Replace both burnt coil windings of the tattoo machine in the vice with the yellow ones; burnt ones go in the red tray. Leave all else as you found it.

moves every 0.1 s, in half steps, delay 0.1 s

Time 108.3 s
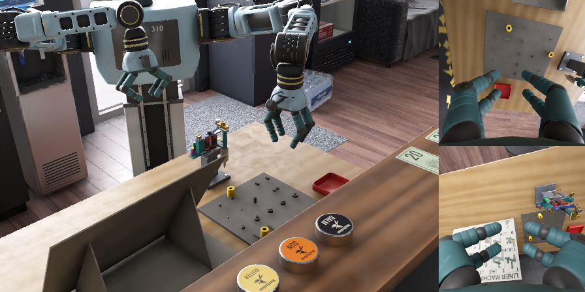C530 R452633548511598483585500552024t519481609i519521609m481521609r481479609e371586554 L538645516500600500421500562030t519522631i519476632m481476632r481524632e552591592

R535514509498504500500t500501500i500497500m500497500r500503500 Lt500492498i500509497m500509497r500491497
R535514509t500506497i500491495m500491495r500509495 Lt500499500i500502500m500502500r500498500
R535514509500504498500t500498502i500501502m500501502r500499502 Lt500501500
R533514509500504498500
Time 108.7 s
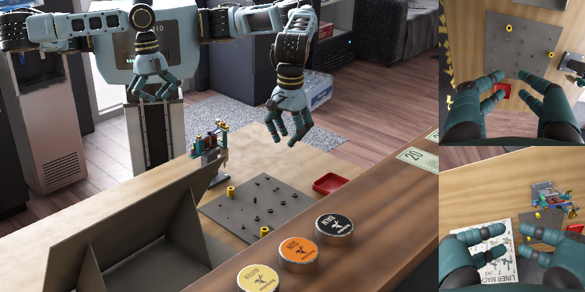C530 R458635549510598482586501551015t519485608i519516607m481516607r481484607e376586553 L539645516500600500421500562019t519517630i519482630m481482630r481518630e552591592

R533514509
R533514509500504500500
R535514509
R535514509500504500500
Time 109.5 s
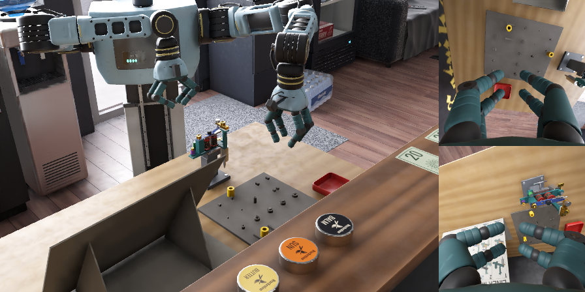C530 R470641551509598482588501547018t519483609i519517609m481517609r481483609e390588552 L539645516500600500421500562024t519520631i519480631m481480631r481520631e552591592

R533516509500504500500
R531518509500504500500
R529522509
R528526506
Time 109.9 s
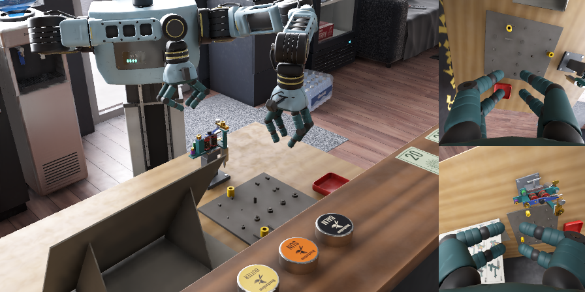C530 R476644552508598482589501545018t519483609i519517609m481517609r481483609e396589553 L539645516500600500421500562024t519520631i519480631m481480631r481520631e552591592

R526528506500502498500
R524530504
R520532506
R518534504
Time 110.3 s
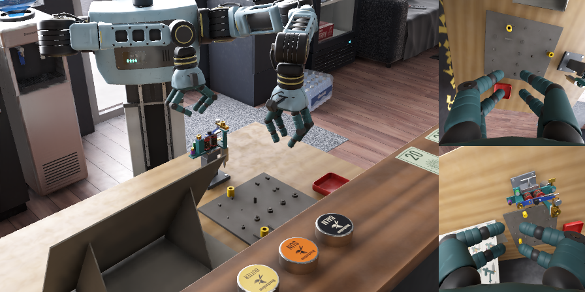C530 R480648553509598482590500544018t519483609i519517609m481517609r481483609e400590553 L539645516500600500421500562024t519520631i519480631m481480631r481520631e552591592

R514536505
R512538503
R510538503
R508538503
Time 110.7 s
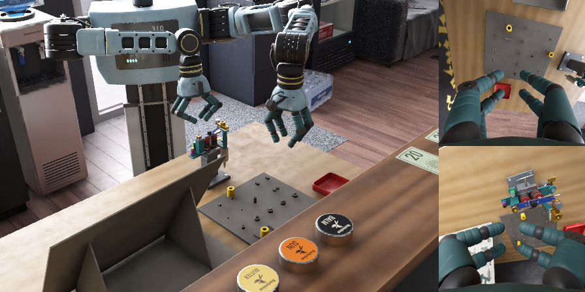C530 R483655553509598482590500544018t519483609i519517609m481517609r481483609e403594553 L539645516500600500421500562024t519520631i519480631m481480631r481520631e552591592

R506536503
R504526502
hold
hold
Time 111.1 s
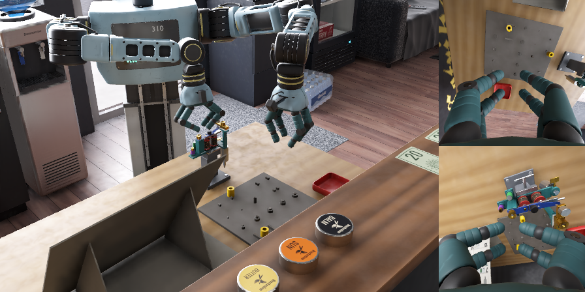C530 R485660553509598482590500544018t519483609i519517609m481517609r481483609e405596553 L539645516500600500421500562024t519520631i519480631m481480631r481520631e552591592

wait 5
R496500502
L496496504
hold
hold
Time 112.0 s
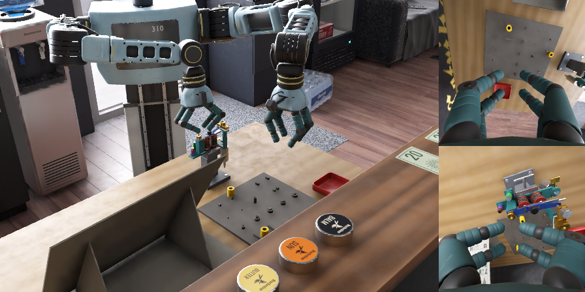C530 R485660553509598482590500544018t519483609i519517609m481517609r481483609e405596553 L538644516500600500421500562024t519520631i519480631m481480631r481520631e552591592

L496498504
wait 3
R498506500498498500500
R498514500498494500500
R498520500
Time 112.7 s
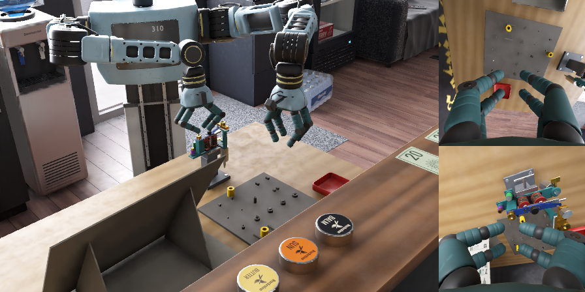C530 R485661553509598481590500544018t519483609i519517609m481517609r481483609e405597553 L538644517500600500421500562024t519520631i519480631m481480631r481520631e552591592

R498524502500494500500 L498498502
R500524502
R500522502t500505500i500495500m500495500r500505500
hold
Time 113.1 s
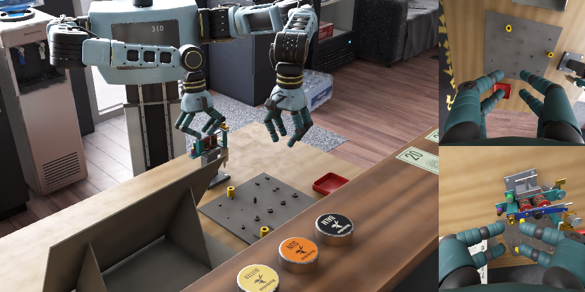C530 R485664553509598481588500547018t519483609i519517609m481517609r481483609e405598553 L538644516500600500421500562024t519520631i519480631m481480631r481520631e552591592

Rt500505500i500495500m500495500r500505500
Rt500505500i500495500m500495500r500505500
R496500502t500501500i500495500m500495500r500505500
Rt500499500i500501500m500495500r500505500
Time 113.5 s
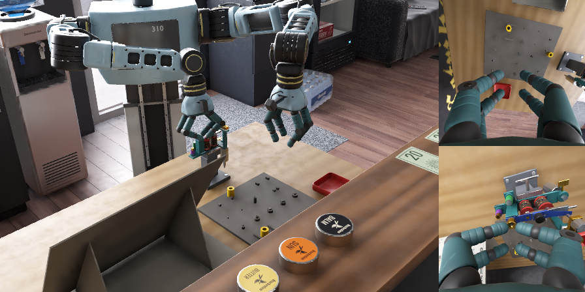C530 R485666553509598481588500547007t519489609i519512609m481511609r481489609e405599553 L538644516500600500421500562024t519520631i519480631m481480631r481520631e552591592

Ri500501500m500495500r500505500
Rm500495500r500505500
Rt500504498i500494497m500497497r500503497
Ri500494497m500498497r500502497
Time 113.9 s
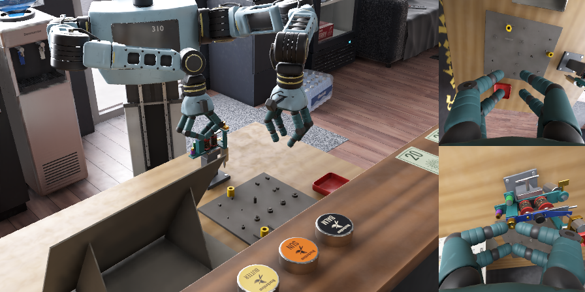C530 R485666553509598482588500547009t519488609i519512609m481507610r481493610e405599553 L538644516500600500421500562024t519520631i519480631m481480631r481520631e552591592

Rm500498497r500502497
hold
Rt500502499i500495498m500497498r500503498
Rt500503499
Ri500494497m500496498r500504498
hold
Rt500504498i500492496m500495497r500505497
R502502504498474500500t500505497i500492495m500494496r500506496
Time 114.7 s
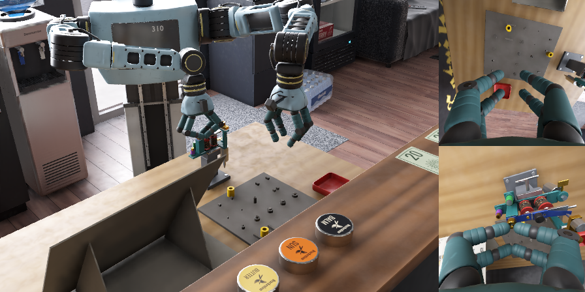C530 R485666553509598482588500547004t519490608i519510609m481506608r481494608e405599553 L538644517500600500421500562024t519520631i519480631m481480631r481520631e552591592

R507502509500430500500
R511504515500388498500i500490494m500493495r500507495
R512504519500362498500
R510504523498352498500t500506496i500489493m500492494r500508494
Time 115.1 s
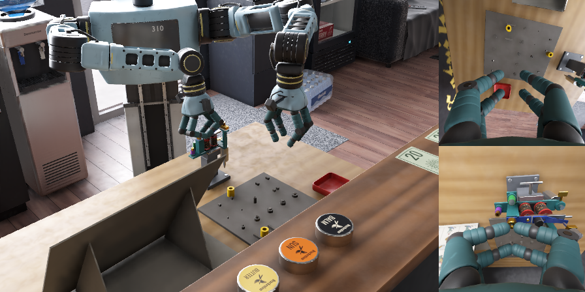C530 R487666554515598487564500577004t519490608i519510609m481506608r481494608e402601552 L538644516500600500421500562024t519520631i519480631m481480631r481520631e552591592

R506504527498350498500
R500504526500348498500t500507495i500488492m500491493r500509493
R494504528500348498500
R490504525500348498500t500508495i500487491m500490492r500510492
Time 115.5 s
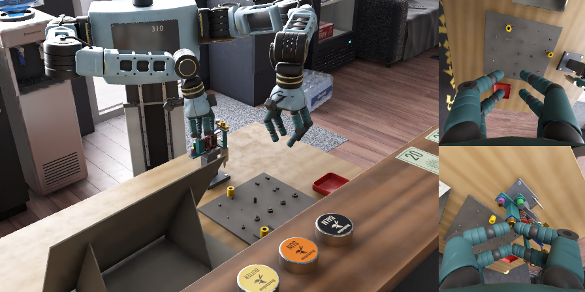C530 R488666558520598503487500599004t519490608i519510609m481505608r481495608e401605551 L538644517500600500421500562024t519520631i519480631m481480631r481520631e552591592

R484504523500348498500
R480504520500348498500t500509494i500486490m500489491r500511491
R477504516502348498500
R475504512502348498500t500510493i500485488m500488490r500512490
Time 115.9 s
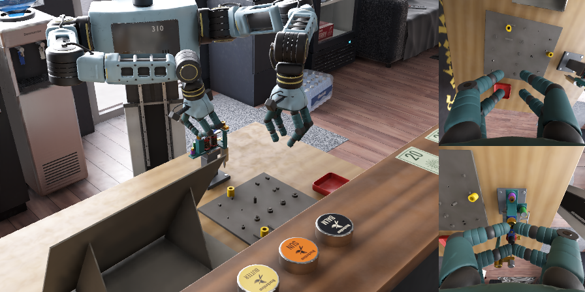C530 R485666562512598517418500557004t519490608i519510609m481505608r481495608e403608551 L538644517500600500421500562024t519520631i519480631m481480631r481520631e552591592

R473504508502348498500
R472504502502350500500
R474504496500350500500
R475504492500348500500
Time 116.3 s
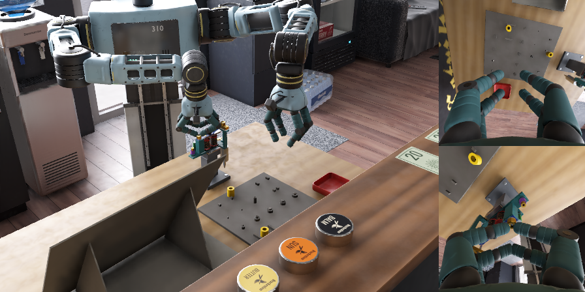C530 R482666563498598521401500487004t519490608i519510609m481505608r481495608e406609553 L538644517500600500421500562024t519520631i519480631m481480631r481520631e552591592

R477504486502348500500
R481504482502348502500
R486504481502348502500
R490504477500348502500
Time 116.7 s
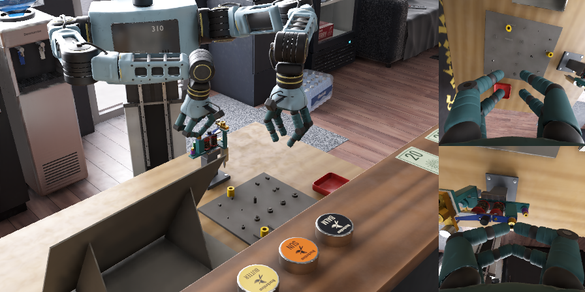C530 R478666561483598512443500418004t519490608i519510609m481505608r481495608e411608554 L538644517500600500421500562024t519520631i519480631m481480631r481520631e552591592

R494504477500348502500
R500504476500348502500
R506504478500348502500
R510504481500348502500
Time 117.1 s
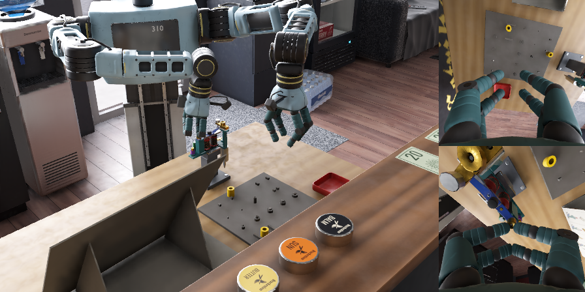C530 R477666557480598496522500403004t519490608i519510609m481505608r481495608e412606555 L538644517500600500421500562024t519520631i519480631m481480631r481520631e552591592

R514504483498348502500
R517504487498348502500
R521504492498348500500
R518502496500374500500t500505496i500492494m500494495r500506495
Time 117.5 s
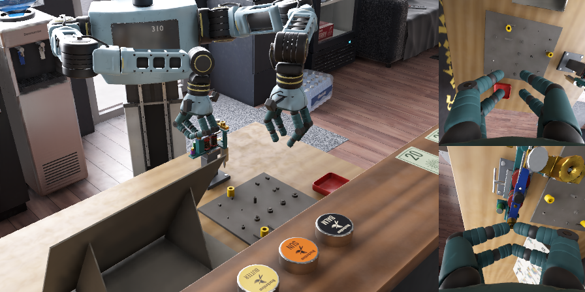C530 R480666553492598481592500461004t519490608i519510609m481505608r481495608e409603554 L538644517500600500421500562024t519520631i519480631m481480631r481520631e552591592

R510498499498418500500t500500501i500501500m500500501r500499500
R500494500498484502500t500498500i500502500m500502500r500498500
R488494501498554502500t500495500i500505500m500504500r500496500
R481496506500606500500m500504499
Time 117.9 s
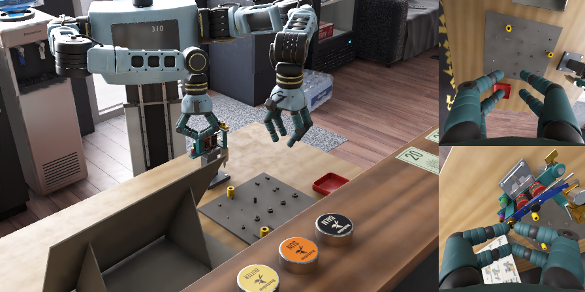C530 R482666552500598479600500499005t519489608i519511609m481507609r481493608e408603553 L538644516500600500421500562024t519520631i519480631m481480631r481520631e552591592

R477498510500636500500t500498500i500503500m500506500r500494500
R477498516500646500500t500499501m500506501
R478498518500650500500
R484498523498650500500r500497501
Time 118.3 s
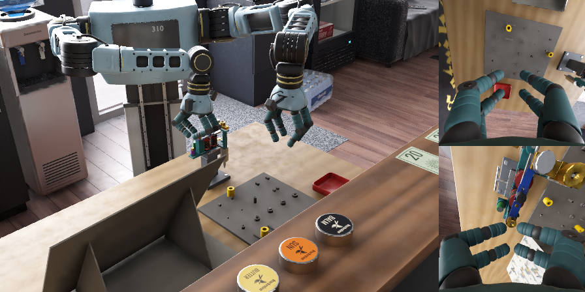C530 R479665554486598485574501433013t519486609i519514609m481513608r481488608e411604555 L538644517500600500421500562024t519520631i519480631m481480631r481520631e552591592

R488500523498650500500
R492500525500650502500
R498500526500650500500
R502498526500650500500
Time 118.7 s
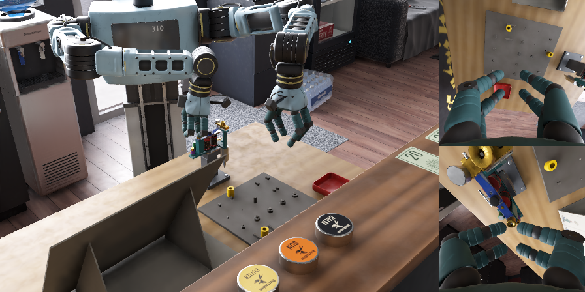C530 R477665558479598500500500400013t519485609i519514609m481514609r481485609e412606555 L538644516500600500421500562024t519520631i519480631m481480631r481520631e552591592

R508498525500650500500
R510500521500650500500
R516500520500650500500
R519498514500650500500
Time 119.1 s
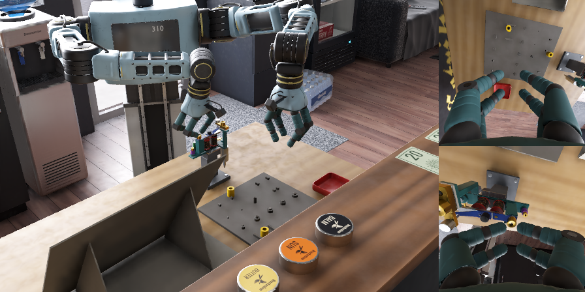C530 R479665562486598515426500433013t519485609i519514609m481514609r481485609e409608554 L538644516500600500421500562024t519520631i519480631m481480631r481520631e552591592

R521498510502650500500
R522498504502650500500
R520500500502650500500
R521500494500650500500
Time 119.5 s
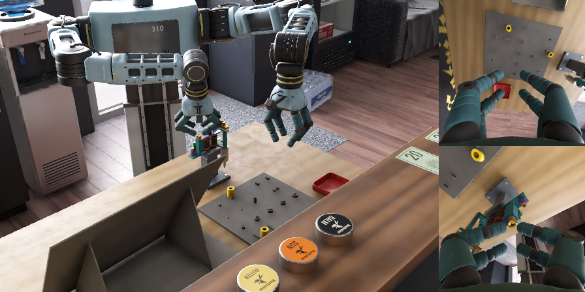C530 R483665563502598521401500510013t519485609i519514609m481514609r481485609e405608552 L538644516500600500421500562024t519520631i519480631m481480631r481520631e552591592

R519498490500650498500
R515498485500650498500
R512498483500650498500
R508498481500650498500
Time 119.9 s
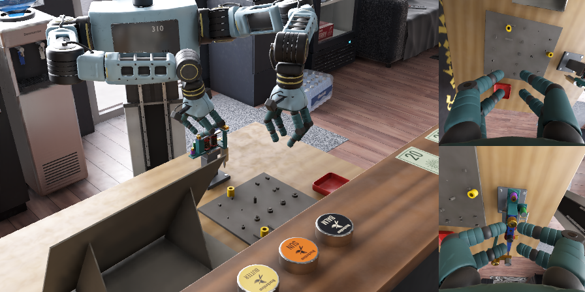C530 R487665561517598512441500581013t519485609i519514609m481514609r481485609e401605551 L538644516499600500421500562024t519520631i519480631m481480631r481520631e552591592

R504498478500650498500
R498498478500650498500
R494498479502650498500
R488502481500650500500t500505500i500495500m500495500r500505500
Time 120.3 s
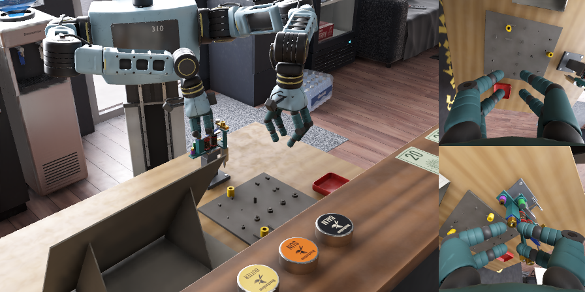C530 R488665556521598495520501598013t519485609i519514609m481514609r481485609e401600552 L538644516500600500421500562024t519520631i519480631m481480631r481520631e552591592

R484506480500650500500
R483508486500624500500t500505500m500495500r500505500
R489506491500580498500t500501500i500495500m500495500r500505500
R492504497i500500501m500495500r500505500
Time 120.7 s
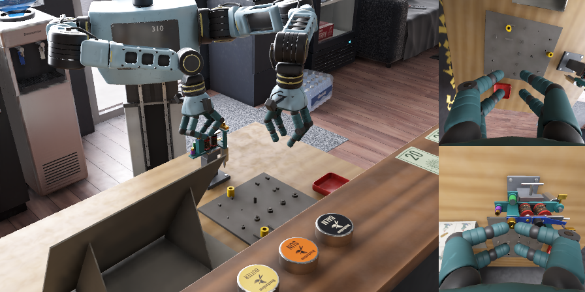C530 R485666553512598483582500557006t519489609i519511609m481510609r481490609e405597553 L538644517500600500421500562024t519520631i519480631m481480631r481520631e552591592

R496506500500514500500m500495500r500505500
Rt500503498i500497498m500498498r500502498
Ri500496497m500498497r500502497
Ri500496498
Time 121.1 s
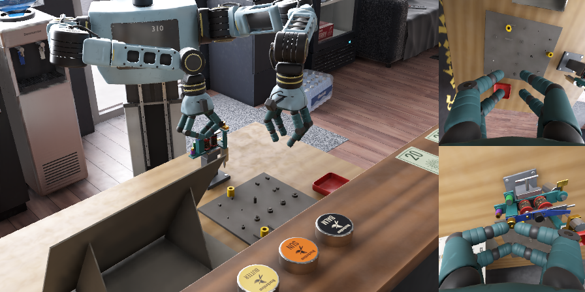C530 R485666553510598482588500547005t519489608i519511608m481507609r481493609e405597553 L538644517500600500421500562024t519520631i519480631m481480631r481520631e552591592

R500504502498492500500
R503504506500452500500
R509504513500408500500t500503499i500496498m500498498r500503498
R511504517500372500500i500495498m500497498
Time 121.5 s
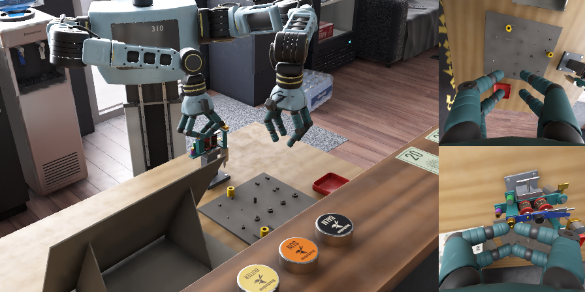C530 R486666553512598483582500557005t519490608i519510608m481506608r481493608e405597553 L538644517500600500421500562024t519520631i519480631m481480631r481520631e552591592

R510504523500356498500t500504498i500494497r500504497
R506504525500350498500m500496497r500504497
R502504526500348498500i500493497m500495497r500505497
R496504528500348498500t500505497i500492496m500495496r500505496
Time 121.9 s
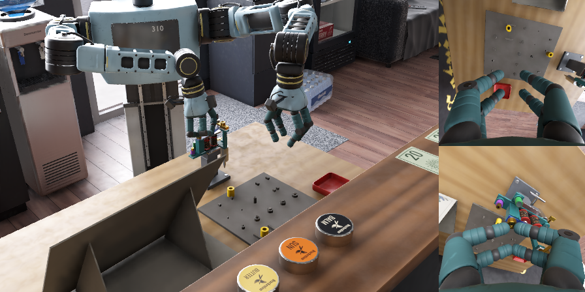C530 R488666557520598496519500598004t519490608i519510608m481506607r481494607e402601552 L538644517500600500421500562024t519520631i519480631m481480631r481520631e552591592

R492504527500348498500
R486504525500348498500t500506497i500491495m500494496r500506496
R482504522500346498500t500506496i500491494m500494495r500506495
R478504518502346498500
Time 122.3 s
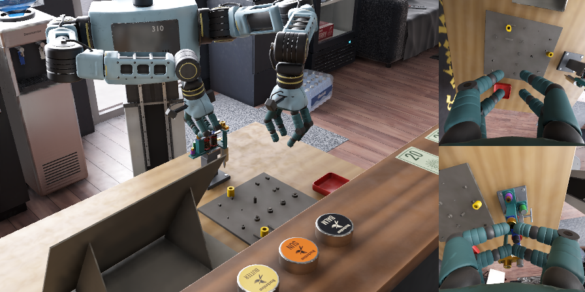C530 R486666561515598513432500573004t519490608i519510608m481506607r481494607e402606551 L538644517500600500421500562024t519520631i519480631m481480631r481520631e552591592

R475504514502348498500
R473504510502348498500
R472504504502348498500
R472504500502348500500
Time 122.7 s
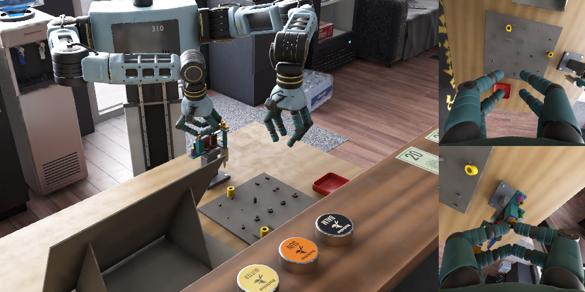C530 R482666563500598520400500499004t519490608i519510608m481505607r481494607e406608552 L538644517500600500421500562024t519520631i519480631m481480631r481520631e552591592

R472504494502348500500
R477504490502346502500
R479504484502346502500
R484504480502346502500
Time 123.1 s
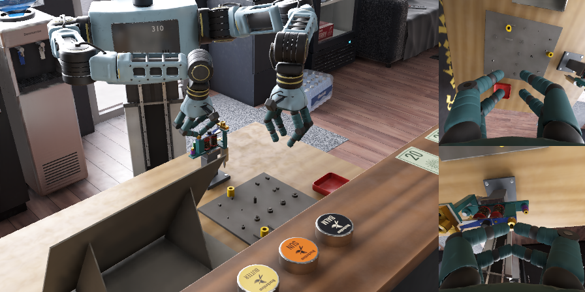C530 R479666561485598513434500425004t519490608i519510608m481505607r481494607e410608554 L538644517500600500421500562024t519520631i519480631m481480631r481520631e552591592

R488504479502348502500
R492504477502348502500
R498504478502348502500
R502504478502348502500
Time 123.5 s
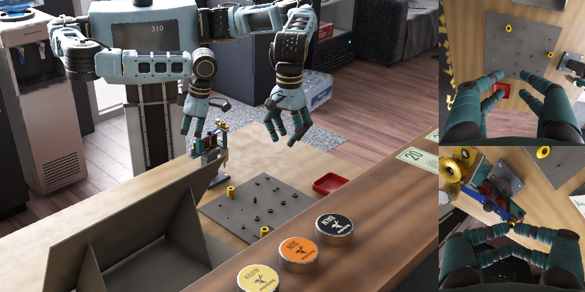C530 R477666557480598497511500401004t519490608i519510608m481505607r481494607e412606555 L538644517500600500421500562024t519520631i519480631m481480631r481520631e552591592

R508504479500348502500
R512504483500348502500
R515504485500346502500
R519504490500346502500
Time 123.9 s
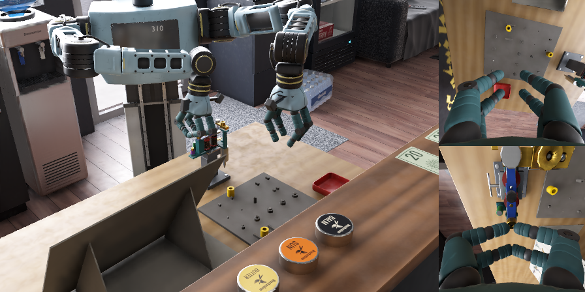C530 R479666554486598484575500433004t519490608i519510608m481505607r481494607e411604555 L538644517500600500421500562024t519520631i519480631m481480631r481520631e552591592

R521504494500354502500t500505498i500493496m500495497r500505497
R514500497500394500500t500502499i500498499m500498499r500502499
R506496501498446500500t500499500i500501500m500501500r500499500
R494496501500520500500t500496500i500503500m500503500r500497500
